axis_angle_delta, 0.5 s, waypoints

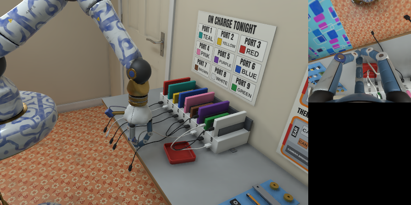R 447 -217 876, -5 -6 -100, 76 64 -7, 2, tips 0 -4 146, 11 5 147, -9 4 147. Base. Camera 198 -784 1367, 42 77 -47, 89 -46 4

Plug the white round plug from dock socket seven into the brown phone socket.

position: 2.6 -0.4 4.4; rotation: -0.24 0.17 0.96 29.5; gripper: 0.0; thumb: 0.0 0.8 -0.4; index: -1.3 -0.6 -0.7; middle: 1.4 -0.7 -0.8
